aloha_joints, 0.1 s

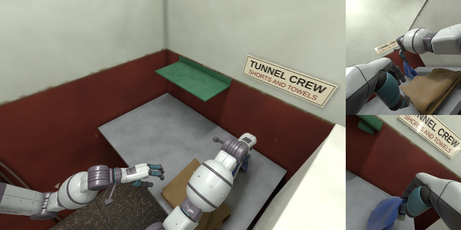R joints 76 16 -4 68 11 -64 5, 1030 -370 203, 31 -4 -95, 94 -12 31, 1, tips 21 45 154, 28 68 156, 6 65 154. L joints 38 5 -39 129 -5 -65 20, 617 -142 169, 49 -30 -82, -75 34 -57, 43, tips 21 -26 153, 30 -90 154, 6 -90 154. Torso joints 458. Base. Camera 364 -480 952, 55 50 -67, 68 -74 0
[0.671, 0.096, -0.674, 2.243, -0.090, -1.141, 0.354, 0.37, 0.021, -0.026, 0.153, 0.030, -0.090, 0.154, 0.006, -0.090, 0.154, 1.329, 0.281, -0.075, 1.189, 0.186, -1.113, 0.088, 0.01, 0.021, 0.045, 0.154, 0.028, 0.068, 0.156, 0.006, 0.065, 0.154, 0.458, 0.000, 0.000, 0.000]

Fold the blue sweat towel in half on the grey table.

[0.671, 0.097, -0.673, 2.244, -0.090, -1.142, 0.354, 0.36, 0.021, -0.026, 0.153, 0.030, -0.090, 0.154, 0.006, -0.090, 0.154, 1.330, 0.281, -0.075, 1.192, 0.187, -1.118, 0.088, 0.00, 0.024, 0.073, 0.143, 0.029, 0.048, 0.147, 0.007, 0.056, 0.150, 0.458, 0.000, 0.000, 0.000]
